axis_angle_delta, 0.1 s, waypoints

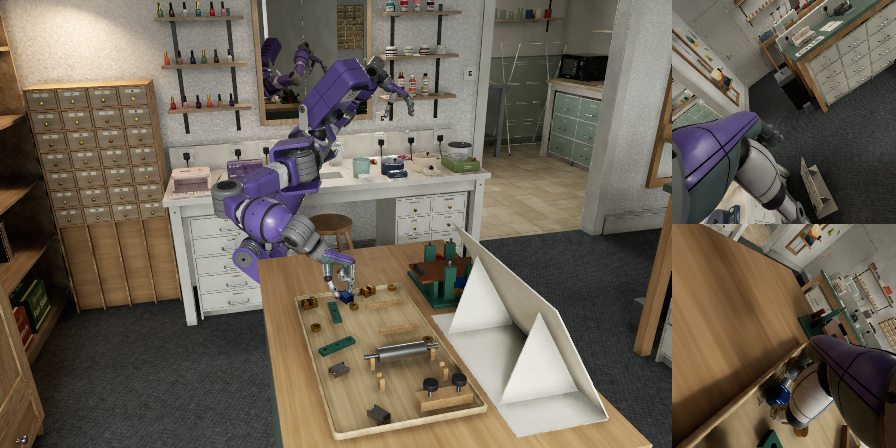R 248 -590 889, 20 -24 -95, 78 63 0, 13, tips 15 28 124, 15 67 125, 7 45 63, -10 43 56. L 402 381 1205, 0 0 -100, -94 -34 0, 96, tips 15 12 123, 21 -106 124, 4 -106 125, -13 -107 122. Base. Camera 374 -1795 1580, -11 92 -37, 99 11 -2

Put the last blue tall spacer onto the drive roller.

right position: 0.0 0.0 0.0; gripper: 1.9; thumb: 0.0 -0.5 0.0; index: -0.1 0.4 0.0; middle: 0.0 -0.1 0.4; ring: 0.0 -0.1 0.4
left position: 0.0 -0.1 0.0; rotation: -0.04 -0.04 -1.00 0.6
base: -0.1 0.0 0.0
